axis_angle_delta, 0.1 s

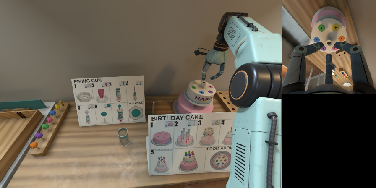R 552 -213 1094, 1 0 -100, 46 -89 1, 36, tips 0 -26 147, 22 13 147, -22 13 146. Base. Head -6 42. Camera 60 200 1446, 73 -7 -67, -10 -100 0

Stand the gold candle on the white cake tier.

position: 0.0 0.2 0.0; rotation: -0.99 0.05 0.12 0.1; gripper: 3.6; thumb: 0.0 0.0 0.0; index: 0.1 0.1 0.0; middle: 0.0 0.0 0.0
base: 0.0 0.9 0.0
